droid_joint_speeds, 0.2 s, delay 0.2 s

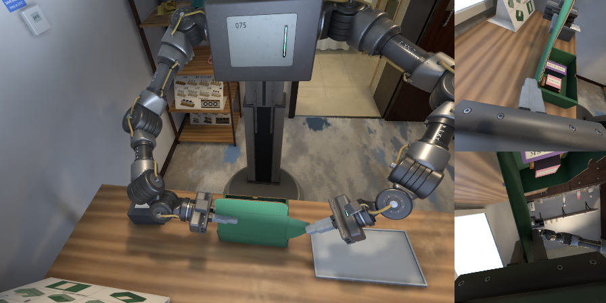R joints 56 22 -65 54 -50 45 24, 605 -47 168, -3 98 -17, -100 -3 0, 10. L joints 78 41 -110 79 -13 31 -118, 617 169 163, 16 -83 -53, -98 -19 0, 0. Torso joints 846. Base. Camera 949 57 817, -67 -18 -72, -16 98 -10

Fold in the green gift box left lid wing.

[0.01, -0.01, -0.01, -0.03, 0.00, 0.02, -0.01, 0.94, -0.05, 0.04, 0.03, 0.44, 0.02, -0.42, 0.04, 1.00, 0.000, 0.000, 0.000, 0.00]
